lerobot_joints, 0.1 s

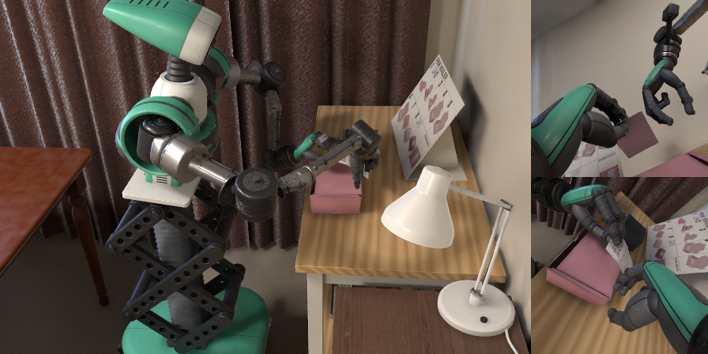R joints 82 32 -72 83 100 -70 -43, 530 -21 931, -1 0 -100, 3 100 0, 29, tips 15 25 124, 24 69 125, 6 69 126, -10 40 66, -22 39 60. L joints 70 51 -113 123 107 86 -58, 473 83 953, 95 -24 -20, -21 1 -98, 0, tips 16 -38 123, 23 -50 125, 6 -49 125, -10 -43 56, -22 -42 51. Torso joints 234. Base. Camera 514 -1415 1798, -15 84 -52, 99 14 -5
{"right_j1.pos": 82.3, "right_j2.pos": 31.7, "right_j3.pos": -72.1, "right_j4.pos": 83.0, "right_j5.pos": 100.5, "right_j6.pos": -69.7, "right_j7.pos": -42.6, "right_grip.pos": 31, "right_thumb_x.pos": 14.7, "right_thumb_y.pos": 24.7, "right_thumb_z.pos": 124.2, "right_index_x.pos": 23.6, "right_index_y.pos": 69.1, "right_index_z.pos": 125.1, "right_middle_x.pos": 6.4, "right_middle_y.pos": 68.9, "right_middle_z.pos": 125.6, "right_ring_x.pos": -9.7, "right_ring_y.pos": 40.3, "right_ring_z.pos": 66.3, "right_little_x.pos": -21.6, "right_little_y.pos": 39.4, "right_little_z.pos": 59.8, "left_j1.pos": 69.6, "left_j2.pos": 51.3, "left_j3.pos": -113.0, "left_j4.pos": 122.9, "left_j5.pos": 106.9, "left_j6.pos": 86.0, "left_j7.pos": -58.0, "left_grip.pos": 0, "left_thumb_x.pos": 15.5, "left_thumb_y.pos": -37.9, "left_thumb_z.pos": 123.5, "left_index_x.pos": 23.0, "left_index_y.pos": -49.8, "left_index_z.pos": 124.6, "left_middle_x.pos": 6.3, "left_middle_y.pos": -48.5, "left_middle_z.pos": 124.6, "left_ring_x.pos": -10.0, "left_ring_y.pos": -43.1, "left_ring_z.pos": 55.6, "left_little_x.pos": -22.0, "left_little_y.pos": -42.1, "left_little_z.pos": 50.6, "t1.pos": 233.8, "forward.pos": 0.0, "left.pos": 0.0, "turn_left.pos": 0.0}

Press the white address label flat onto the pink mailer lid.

{"right_j1.pos": 82.3, "right_j2.pos": 31.7, "right_j3.pos": -72.1, "right_j4.pos": 83.0, "right_j5.pos": 100.5, "right_j6.pos": -69.7, "right_j7.pos": -42.6, "right_grip.pos": 31, "right_thumb_x.pos": 14.9, "right_thumb_y.pos": 24.5, "right_thumb_z.pos": 124.2, "right_index_x.pos": 23.6, "right_index_y.pos": 69.2, "right_index_z.pos": 125.0, "right_middle_x.pos": 6.4, "right_middle_y.pos": 68.9, "right_middle_z.pos": 125.6, "right_ring_x.pos": -9.7, "right_ring_y.pos": 40.3, "right_ring_z.pos": 66.3, "right_little_x.pos": -21.4, "right_little_y.pos": 39.4, "right_little_z.pos": 59.9, "left_j1.pos": 69.5, "left_j2.pos": 51.6, "left_j3.pos": -113.1, "left_j4.pos": 123.2, "left_j5.pos": 106.8, "left_j6.pos": 86.0, "left_j7.pos": -58.1, "left_grip.pos": 0, "left_thumb_x.pos": 16.5, "left_thumb_y.pos": -47.9, "left_thumb_z.pos": 120.3, "left_index_x.pos": 21.7, "left_index_y.pos": -44.8, "left_index_z.pos": 122.6, "left_middle_x.pos": 6.1, "left_middle_y.pos": -44.8, "left_middle_z.pos": 122.3, "left_ring_x.pos": -10.1, "left_ring_y.pos": -43.4, "left_ring_z.pos": 55.5, "left_little_x.pos": -21.6, "left_little_y.pos": -42.1, "left_little_z.pos": 50.6, "t1.pos": 233.8, "forward.pos": 0.0, "left.pos": -0.2, "turn_left.pos": 0.0}
